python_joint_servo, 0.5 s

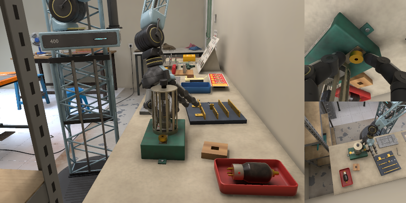R joints -79 59 -42 124 -63 -28 6, 515 386 75, 29 14 -95, -46 89 -1, 33, tips 0 -29 175, 30 125 157, 0 27 178, -30 124 158. Torso joints 660. Base. Camera 1281 264 380, -95 9 -31, 11 99 -5
arm.servo_j([-1.381, 1.031, -0.736, 2.163, -1.101, -0.489, 0.111])
arm.gripper.move(0.033)
arm.move_thumb(0.000, -0.029, 0.175)
arm.move_index(0.030, 0.125, 0.157)
arm.move_middle(0.000, 0.027, 0.178)
arm.move_ring(-0.030, 0.124, 0.158)
torso.move(0.660)
base.move(0.000, 0.000, 0.000)

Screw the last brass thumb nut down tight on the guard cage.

arm.servo_j([-1.386, 1.036, -0.742, 2.166, -1.084, -0.501, 0.094])
arm.gripper.move(0.024)
arm.move_thumb(0.000, -0.025, 0.175)
arm.move_index(0.030, 0.124, 0.157)
arm.move_middle(0.000, 0.022, 0.178)
arm.move_ring(-0.030, 0.124, 0.157)
